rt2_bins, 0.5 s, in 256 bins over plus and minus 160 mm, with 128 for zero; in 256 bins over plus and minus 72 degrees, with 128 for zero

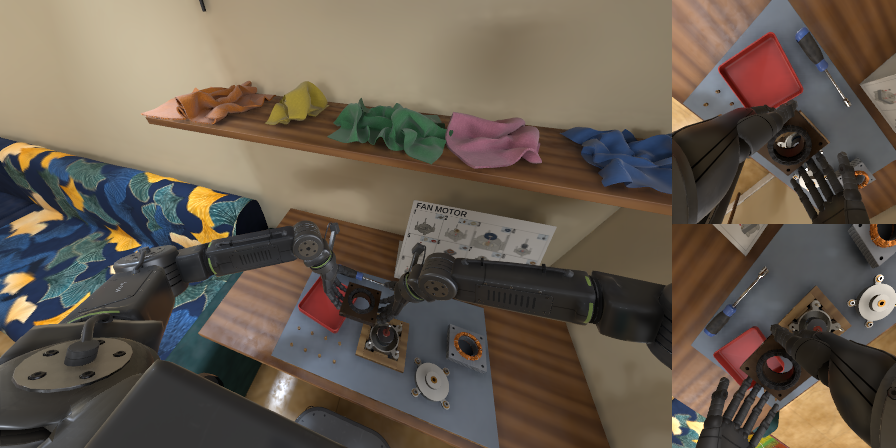R 425 38 216, -2 91 -41, 0 -41 -91, 26, tips 58 74 73, 27 107 93, 4 116 97, -18 109 94, -38 91 81. L 425 73 218, 0 -92 -40, 1 -40 92, 26, tips 58 -74 73, 27 -107 93, 5 -116 98, -17 -108 94, -37 -88 85. Base. Camera 132 28 754, 66 23 -71, 33 -94 0

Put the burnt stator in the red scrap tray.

0 145 191 98 128 128 127 222 128 128 128 128 128 128 129 127 129 128 128 128 128 128 128 146 191 98 128 128 128 224 128 128 128 128 127 128 127 129 128 128 127 129 128 128 128 128 128 128
